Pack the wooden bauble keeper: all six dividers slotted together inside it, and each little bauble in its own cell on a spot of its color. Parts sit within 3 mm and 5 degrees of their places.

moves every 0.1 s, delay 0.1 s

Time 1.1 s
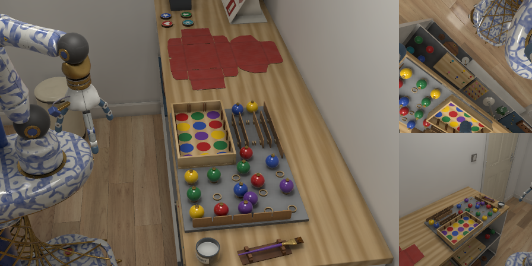C539 R422715520500600500462500592142t500418647i571541647m429541647e351663558

hold
B503500498
B510499491
B520497482
B530495473
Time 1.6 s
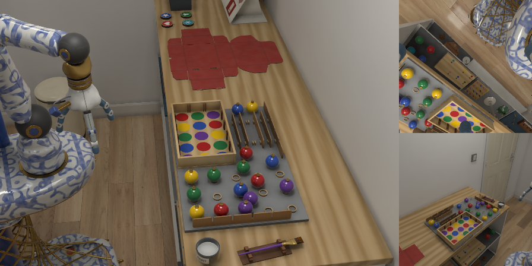C539 R423715520500600500463500593142t500418647i571541647m429541647e352663559

B537494467
B542493462
B546492459
B546492459
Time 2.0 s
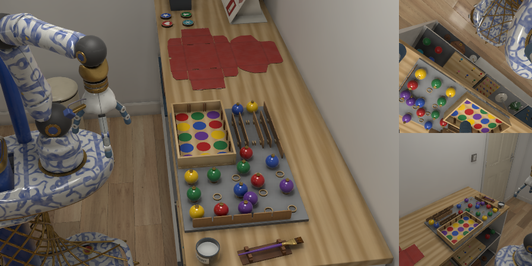C539 R435715516500600500473500596142t500418647i571541647m429541647e367663562

B545492461
B540493465
B534494470
B525496476
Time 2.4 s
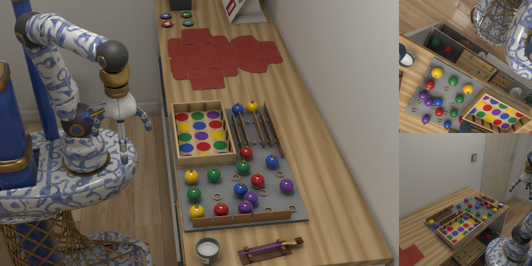C539 R447715511500600500484500599142t500418647i571541647m429541647e385663564

B516498485
hold
hold
hold
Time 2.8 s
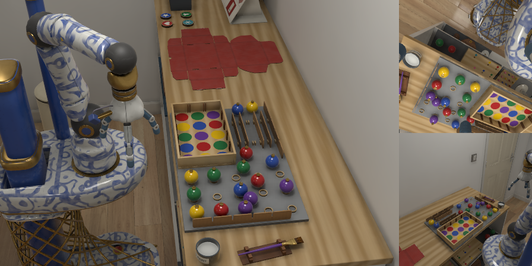C539 R451715509500600500488500599142t500418647i571541647m429541647e393663564

hold
hold
hold
R501500501
R507500507500503499500t500506500i495497500m505497500
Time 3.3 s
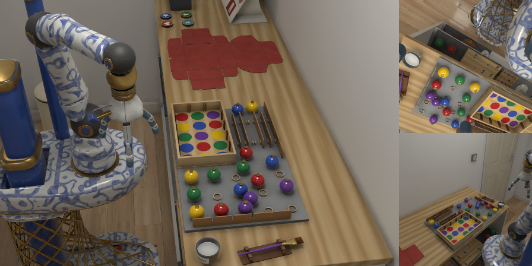C539 R451715509500600500488500599142t500418647i571541647m429541647e393663564

R515500515501506498500t500512500i490494500m510494500
R526500526501511498500t500511500i490494500m510494500
R536500535502514497500t500509499i491495499m509495499
R540500540502516496500t500506500i491495500m509495500
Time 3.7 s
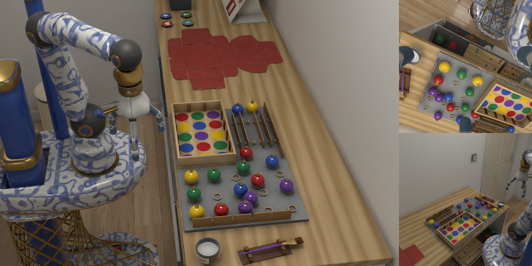C539 R457715515502600500497500600127t500429647i562535647m438535647e393663565

R539500540502516496500t500505500i490495500m510495500
R540500539503516496500t500506500i490494500m510494500
R541500539504516496500t500507500i490494500m510494500
R540500540504516496500t500508500i490494500m510494500
